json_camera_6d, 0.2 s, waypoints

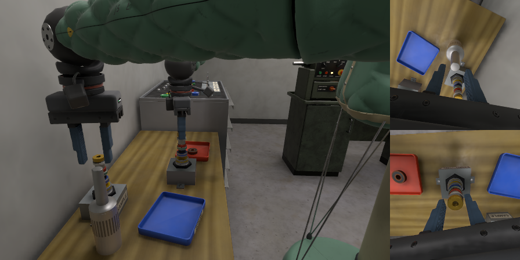R -43 9 717, 0 94 34, 13 34 -93, 37. L -189 49 431, 0 94 35, -100 3 -9, 36. Camera 414, 1 -94 -34
{"right": {"position": [-0.043, 0.009, 0.717], "rotation": [0.991, -0.042, 0.126, 0.133, 0.339, -0.931], "gripper": 0.037}, "left": {"position": [-0.189, 0.049, 0.431], "rotation": [0.096, 0.349, -0.932, -0.995, 0.030, -0.092], "gripper": 0.036}}

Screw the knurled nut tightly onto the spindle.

{"right": {"position": [-0.042, 0.009, 0.717], "rotation": [0.978, -0.070, 0.198, 0.210, 0.335, -0.919], "gripper": 0.000}, "left": {"position": [-0.189, 0.049, 0.431], "rotation": [0.096, 0.349, -0.932, -0.995, 0.029, -0.092], "gripper": 0.036}}
